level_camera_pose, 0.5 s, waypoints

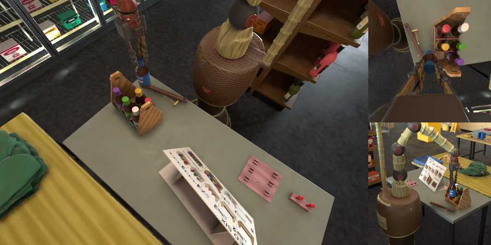R -157 522 553, 1 100 0, -71 1 -71, 29. Base. Camera 812, 6 89 44, 100 -6 0
R461631388501600500429501429029 B500500500

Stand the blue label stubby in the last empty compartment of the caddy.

R445639381500600500429500430000
